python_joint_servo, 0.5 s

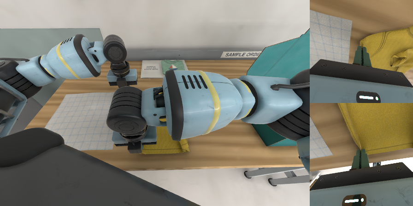R joints 128 -8 -94 105 93 -83 90, 314 118 30, 0 1 -100, 39 -92 -1, 2. L joints 113 52 -75 106 87 -98 76, 510 270 43, -1 -2 -100, 39 -92 1, 2. Torso joints 310. Base. Head 20 50. Camera 216 27 406, 61 22 -77, 34 -94 0
right.servo_j([2.238, -0.135, -1.646, 1.839, 1.624, -1.456, 1.565])
right.gripper.move(0.002)
left.servo_j([1.973, 0.912, -1.312, 1.852, 1.514, -1.704, 1.324])
left.gripper.move(0.002)
torso.move(0.310)
base.move(0.000, 0.000, 0.000)
head.move(0.348, 0.871)

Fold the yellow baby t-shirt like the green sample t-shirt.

right.servo_j([2.208, 0.007, -1.602, 1.941, 1.613, -1.358, 1.528])
right.gripper.move(0.001)
left.servo_j([2.172, 0.716, -1.453, 1.709, 1.599, -1.813, 1.397])
left.gripper.move(0.001)
